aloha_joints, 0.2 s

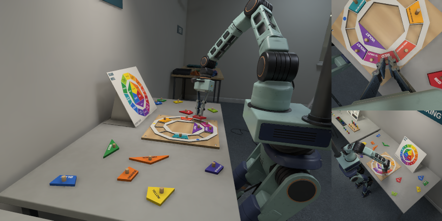R joints 84 46 32 105 -16 46 -106, 293 -345 75, 7 26 -96, 86 -50 -7, 11. Torso joints 375. Base. Camera 260 827 427, 18 -94 -29, -98 -20 4
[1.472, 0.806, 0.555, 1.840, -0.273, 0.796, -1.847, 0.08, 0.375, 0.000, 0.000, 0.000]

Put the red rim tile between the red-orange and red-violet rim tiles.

[1.456, 0.832, 0.541, 1.833, -0.280, 0.771, -1.835, 0.00, 0.375, 0.000, 0.000, 0.000]
